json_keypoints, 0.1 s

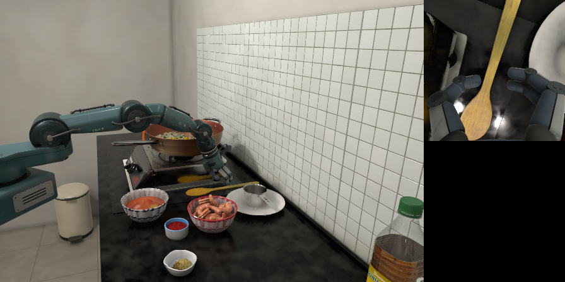R 595 -423 31, 30 -24 -92, -42 -90 10, 33, tips 0 -24 108, 10 23 109, -10 23 109. Camera -405 -855 536, 86 41 -30, 43 -90 0
{"arm": {"points": [559.6, -394.1, 142.0, 606.6, -399.5, 28.6, 584.4, -447.0, 34.0], "thumb": [0.0, -24.3, 107.8], "index": [9.7, 22.8, 108.5], "middle": [-9.7, 22.8, 108.6]}}

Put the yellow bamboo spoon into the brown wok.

{"arm": {"points": [560.9, -393.3, 126.0, 606.8, -400.4, 12.7, 587.0, -443.7, 17.6], "thumb": [0.0, -20.3, 106.8], "index": [9.7, 19.8, 107.5], "middle": [-9.7, 19.8, 107.6]}}
